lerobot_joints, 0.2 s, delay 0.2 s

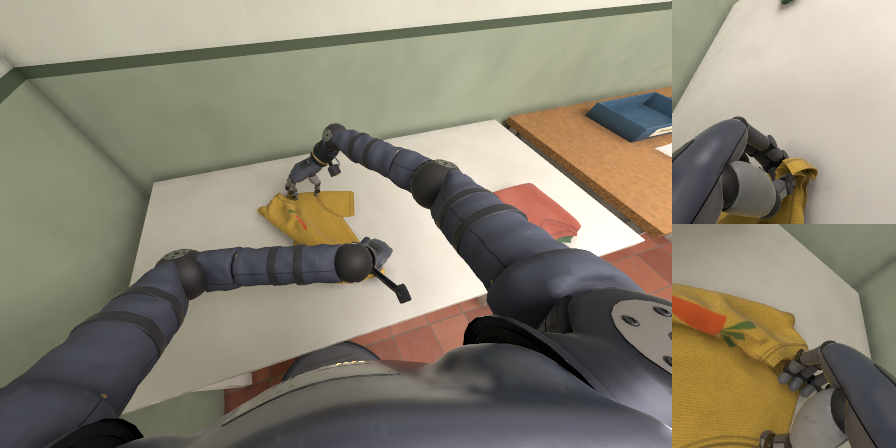R joints 69 12 -76 43 104 -63 -67, 642 -34 31, 0 0 -100, 7 100 0, 51, tips 15 14 124, 21 80 125, 4 80 125, -13 80 122, -28 83 109. L joints 54 3 -93 107 25 -74 54, 334 -174 28, 0 1 -100, -61 79 1, 0, tips 16 -47 121, 19 -62 126, 4 -58 124, -13 -55 121, -28 -57 110. Torso joints 697. Base. Head -13 55. Camera 120 -16 597, 55 -13 -82, -23 -97 0
{"right_j1.pos": 68.7, "right_j2.pos": 12.2, "right_j3.pos": -76.3, "right_j4.pos": 42.9, "right_j5.pos": 103.5, "right_j6.pos": -62.5, "right_j7.pos": -67.0, "right_grip.pos": 53, "right_thumb_x.pos": 15.0, "right_thumb_y.pos": 13.8, "right_thumb_z.pos": 124.1, "right_index_x.pos": 21.1, "right_index_y.pos": 79.9, "right_index_z.pos": 125.2, "right_middle_x.pos": 4.0, "right_middle_y.pos": 80.1, "right_middle_z.pos": 125.2, "right_ring_x.pos": -12.7, "right_ring_y.pos": 80.2, "right_ring_z.pos": 122.0, "right_little_x.pos": -27.5, "right_little_y.pos": 82.6, "right_little_z.pos": 109.1, "left_j1.pos": 54.2, "left_j2.pos": 2.7, "left_j3.pos": -93.0, "left_j4.pos": 107.0, "left_j5.pos": 25.4, "left_j6.pos": -73.5, "left_j7.pos": 54.0, "left_grip.pos": 0, "left_thumb_x.pos": 16.3, "left_thumb_y.pos": -47.3, "left_thumb_z.pos": 120.8, "left_index_x.pos": 19.4, "left_index_y.pos": -61.9, "left_index_z.pos": 125.8, "left_middle_x.pos": 4.2, "left_middle_y.pos": -58.2, "left_middle_z.pos": 123.6, "left_ring_x.pos": -12.8, "left_ring_y.pos": -55.3, "left_ring_z.pos": 121.1, "left_little_x.pos": -27.6, "left_little_y.pos": -56.9, "left_little_z.pos": 109.5, "t1.pos": 697.1, "forward.pos": 0.0, "left.pos": 0.0, "turn_left.pos": 0.0, "pan.pos": -13.2, "tilt.pos": 55.4}

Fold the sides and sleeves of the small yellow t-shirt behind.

{"right_j1.pos": 67.7, "right_j2.pos": 10.8, "right_j3.pos": -75.8, "right_j4.pos": 39.9, "right_j5.pos": 103.5, "right_j6.pos": -62.2, "right_j7.pos": -69.3, "right_grip.pos": 54, "right_thumb_x.pos": 15.1, "right_thumb_y.pos": 13.6, "right_thumb_z.pos": 124.1, "right_index_x.pos": 21.1, "right_index_y.pos": 80.0, "right_index_z.pos": 125.2, "right_middle_x.pos": 4.1, "right_middle_y.pos": 80.8, "right_middle_z.pos": 125.2, "right_ring_x.pos": -12.6, "right_ring_y.pos": 80.4, "right_ring_z.pos": 122.0, "right_little_x.pos": -27.4, "right_little_y.pos": 82.6, "right_little_z.pos": 109.1, "left_j1.pos": 54.2, "left_j2.pos": 2.6, "left_j3.pos": -93.0, "left_j4.pos": 107.0, "left_j5.pos": 25.4, "left_j6.pos": -73.5, "left_j7.pos": 54.0, "left_grip.pos": 0, "left_thumb_x.pos": 19.4, "left_thumb_y.pos": -69.3, "left_thumb_z.pos": 108.7, "left_index_x.pos": 19.6, "left_index_y.pos": -40.9, "left_index_z.pos": 117.8, "left_middle_x.pos": 4.5, "left_middle_y.pos": -53.2, "left_middle_z.pos": 121.4, "left_ring_x.pos": -12.8, "left_ring_y.pos": -55.2, "left_ring_z.pos": 121.2, "left_little_x.pos": -27.5, "left_little_y.pos": -56.9, "left_little_z.pos": 109.5, "t1.pos": 697.1, "forward.pos": 0.0, "left.pos": 0.0, "turn_left.pos": 0.0, "pan.pos": -13.2, "tilt.pos": 55.4}
